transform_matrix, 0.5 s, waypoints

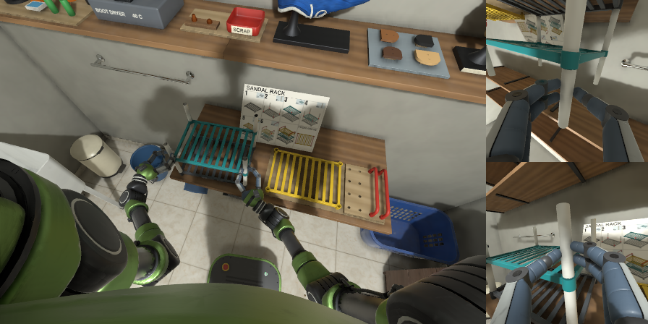R 496 57 200, 89 38 25, 39 -92 1, 14, tips 0 -16 145, 12 13 145, -12 16 146. L 523 402 200, 80 -60 3, 60 80 -1, 17, tips 0 17 145, 12 -17 146, -12 -17 146. Base. Camera 96 10 984, 49 7 -87, 15 -99 0
right matrix: -0.232 0.388 0.892 0.496 -0.084 -0.922 0.379 0.057 0.969 0.013 0.246 0.200; gripper: 0.014; thumb: 0.000 -0.016 0.145; index: 0.012 0.013 0.145; middle: -0.012 0.016 0.146
left matrix: 0.016 0.600 0.800 0.523 -0.027 0.800 -0.600 0.402 -1.000 -0.012 0.029 0.200; gripper: 0.017; thumb: 0.000 0.017 0.145; index: 0.012 -0.017 0.146; middle: -0.012 -0.017 0.146
base: 0.000 0.000 0.000

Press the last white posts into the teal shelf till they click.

right matrix: -0.229 0.388 0.893 0.497 -0.084 -0.922 0.379 0.057 0.970 0.012 0.244 0.198; gripper: 0.053; thumb: 0.000 -0.036 0.146; index: 0.012 0.034 0.147; middle: -0.012 0.034 0.146
left matrix: 0.005 0.600 0.800 0.524 -0.021 0.800 -0.600 0.401 -1.000 -0.014 0.016 0.198; gripper: 0.054; thumb: 0.000 0.036 0.145; index: 0.012 -0.035 0.146; middle: -0.012 -0.035 0.146
